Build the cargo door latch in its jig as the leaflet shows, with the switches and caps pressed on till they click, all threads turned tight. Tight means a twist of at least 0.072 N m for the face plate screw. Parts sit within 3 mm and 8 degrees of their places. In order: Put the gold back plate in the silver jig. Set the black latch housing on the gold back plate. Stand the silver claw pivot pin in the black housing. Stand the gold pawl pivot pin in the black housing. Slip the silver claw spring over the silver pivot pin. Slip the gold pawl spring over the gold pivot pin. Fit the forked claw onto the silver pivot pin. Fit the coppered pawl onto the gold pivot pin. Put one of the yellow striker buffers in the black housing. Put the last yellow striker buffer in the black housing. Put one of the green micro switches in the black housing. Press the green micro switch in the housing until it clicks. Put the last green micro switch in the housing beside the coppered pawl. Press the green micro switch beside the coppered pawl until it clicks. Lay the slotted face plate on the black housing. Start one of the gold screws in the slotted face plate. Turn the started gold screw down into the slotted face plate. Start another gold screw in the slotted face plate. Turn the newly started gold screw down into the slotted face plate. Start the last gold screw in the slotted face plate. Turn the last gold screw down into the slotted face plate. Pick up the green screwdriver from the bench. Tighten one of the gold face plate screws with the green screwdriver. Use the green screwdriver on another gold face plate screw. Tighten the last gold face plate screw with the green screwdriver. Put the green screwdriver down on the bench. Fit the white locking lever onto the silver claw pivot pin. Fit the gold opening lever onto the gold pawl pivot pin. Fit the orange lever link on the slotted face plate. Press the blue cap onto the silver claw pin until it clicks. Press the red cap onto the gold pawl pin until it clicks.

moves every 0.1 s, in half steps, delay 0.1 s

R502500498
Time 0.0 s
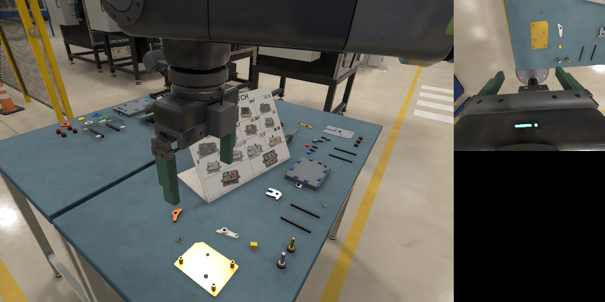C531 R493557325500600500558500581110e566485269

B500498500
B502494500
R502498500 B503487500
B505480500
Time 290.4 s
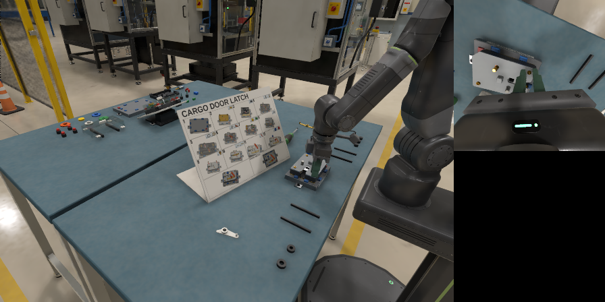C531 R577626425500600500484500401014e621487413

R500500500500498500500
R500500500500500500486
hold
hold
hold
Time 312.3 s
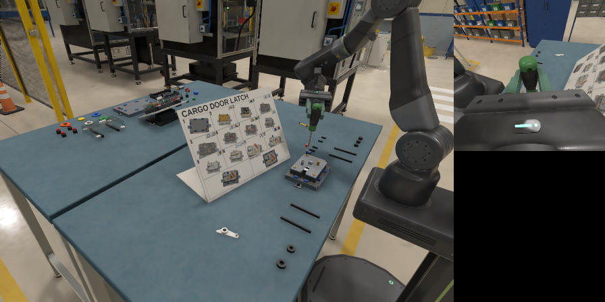C531 R578585453480527406402499520033e617496457

R498506496
R498498496
R502496496
hold
R504502498
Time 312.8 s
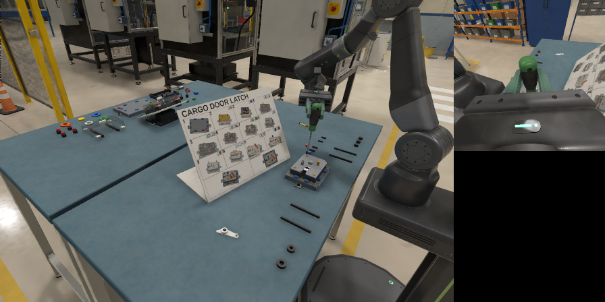C531 R578585453480528406402499520033e618496456

R502508498
R502510498
R500512498
R500514498
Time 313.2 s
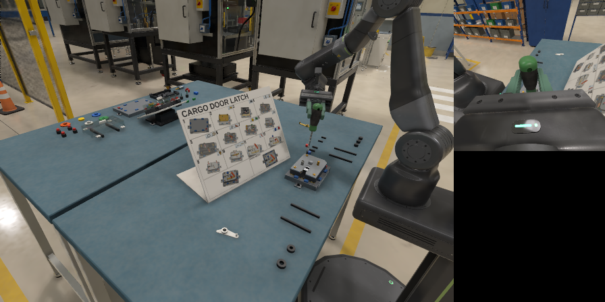C531 R578585453480528406402499520033e618496457

hold
hold
hold
R496514498502512496500
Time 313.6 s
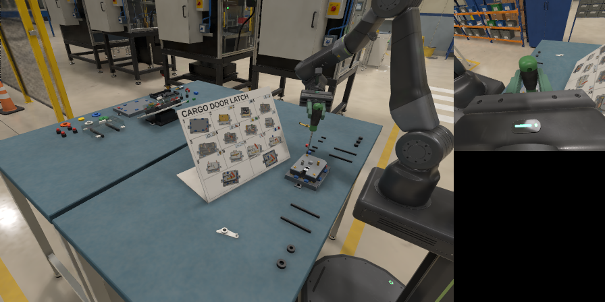C531 R578585453480527406402499520033e618496457

R496514500502524496500
R498514500502530498500
R496514500502530496500
R496514500502528496500
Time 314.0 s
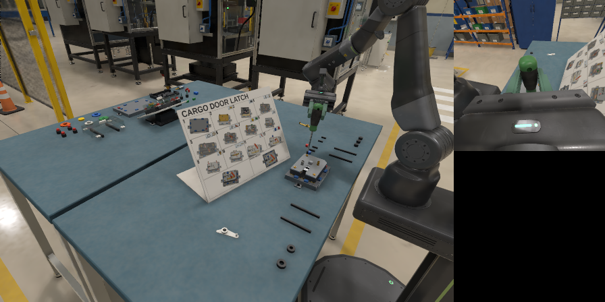C531 R578585453463526411408499538033e623494455

R496514500502528496500
R496514500503530494500
R496514500503528494500
R498514500503520494500
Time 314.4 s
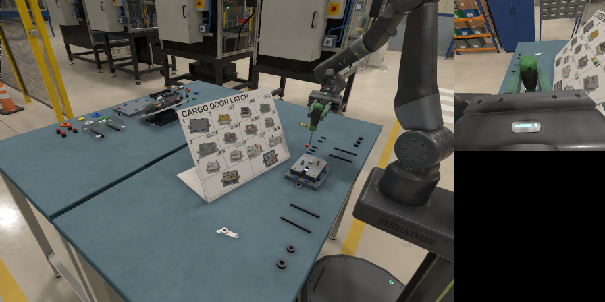C531 R577585453445526420417499556033e628491452

R498514500503514494500
R498514500503510494500
R498514500502510496500
R498514500502510496500
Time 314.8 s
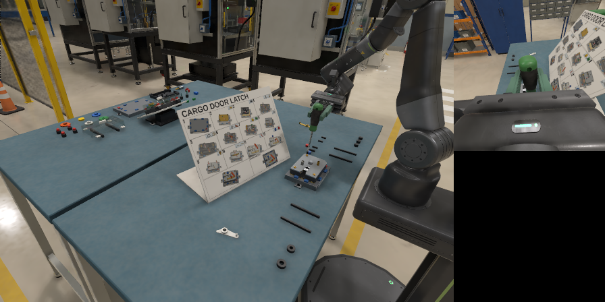C531 R577585453439526425422499563033e631490451

R498514500503512494500
R496514500503518494500
R498514500503524494500
R498514500503520494500
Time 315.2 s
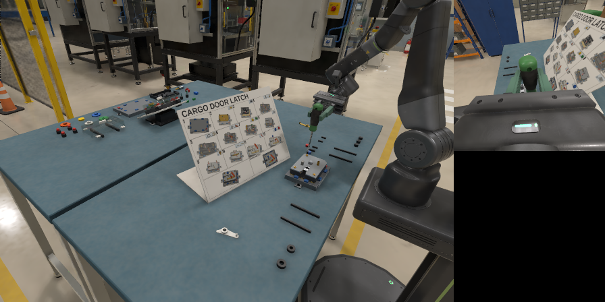C531 R577585454432526432429499571033e632489449

R498514500503514494500
R498514502501510494500
R498514500501510494500
R498514500501510494500
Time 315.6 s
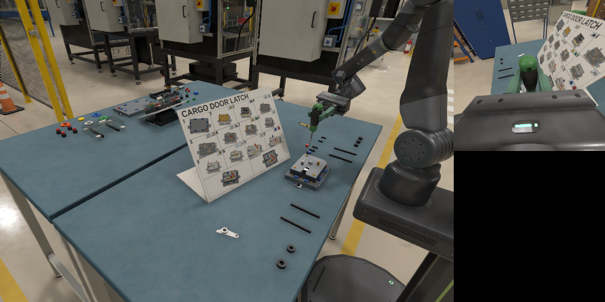C531 R577585454425526440437499578032e636488446

R498514500503510494500
R498514500501510494500
R498514500501510494500
R498514500501510494500
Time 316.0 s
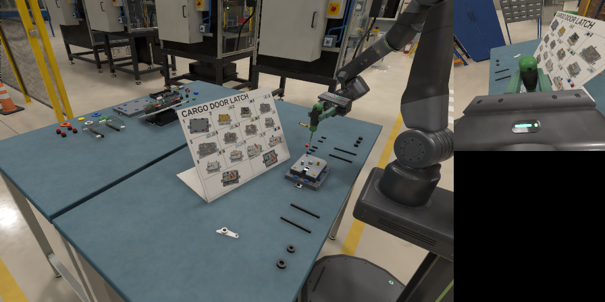C531 R577585454421526444442499581033e637487444

R498514500501510494500
R500514500501510494500
R498514500501512494500
R498514500501518494500
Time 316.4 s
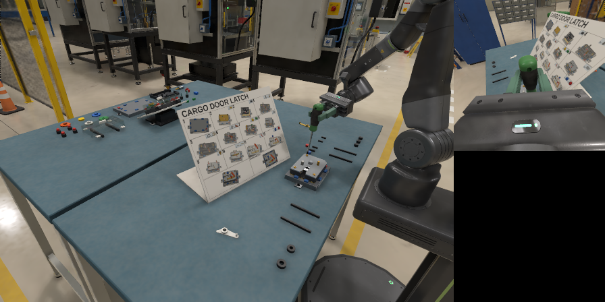C531 R577585454417526450448499585033e638487442

R498514500501524494500
R498514502501528494500
R498514502501528494500
R498514502499522494500
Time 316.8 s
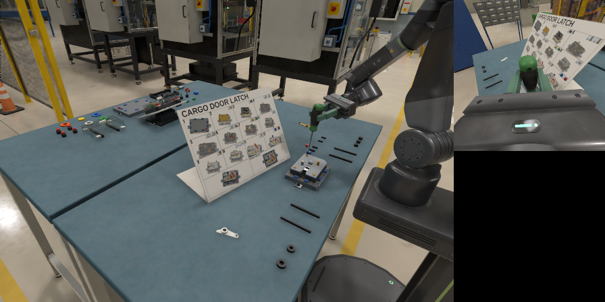C531 R576585454410526466464498593033e641485437

R498514502499514494500
R500514500499510494500
R500514500499510494500
R498514500499510494500
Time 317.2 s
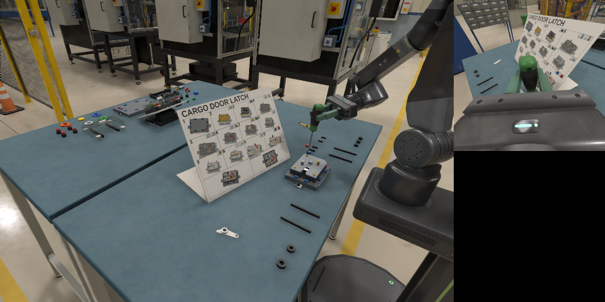C531 R577585455407525475474499597032e643484433

R498514500499510494500
R498514500501518494500
R498514502499526494500
R498514502499528494500
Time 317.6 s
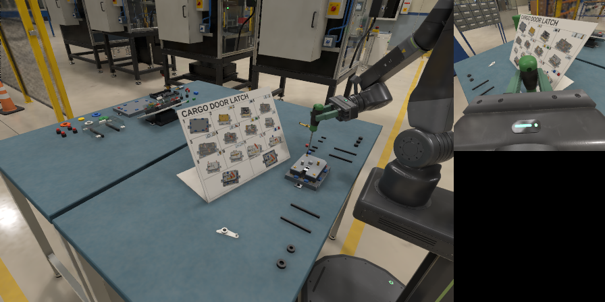C531 R576585455404526488487499599032e645483427

R500514502499528494500
R500514500498528496500
R498514500498528496500
R498514502497528494500
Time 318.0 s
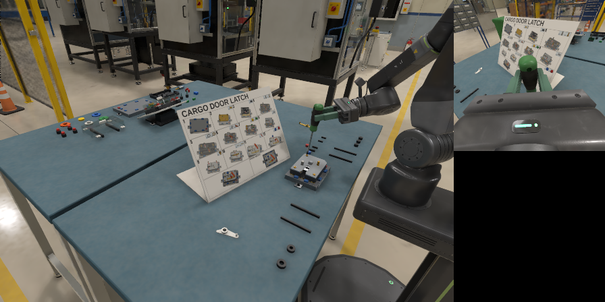C531 R576585455403525506506498600032e648483422

R500514502496526496500
R500514500496516496500
hold
hold
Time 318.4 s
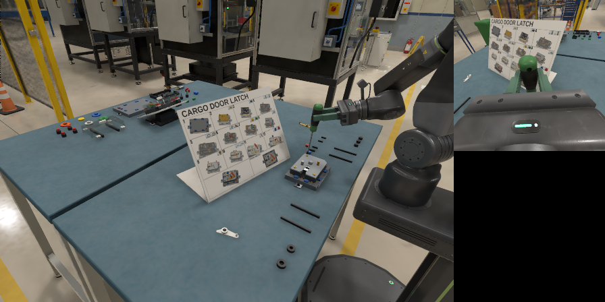C531 R576585456405526520520499598032e650483415

hold
R496506502496494496500
R494500501496488496500
R496496502
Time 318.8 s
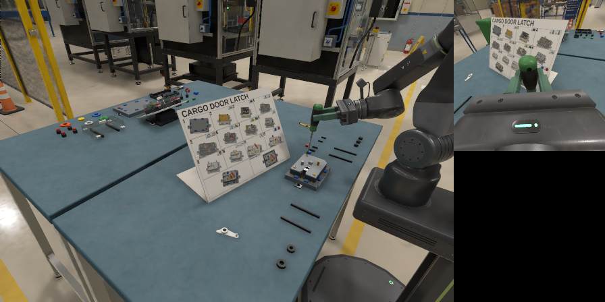C531 R576586456405528515516500599032e650483414

R500492502
R500486500
R500482500
R500482500
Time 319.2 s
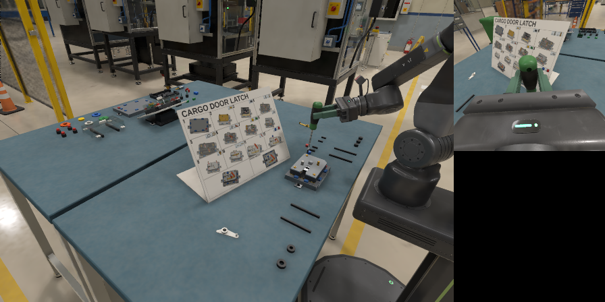C531 R576583456405528514515500599032e652483411

R500488500
R498494500
hold
R500500500
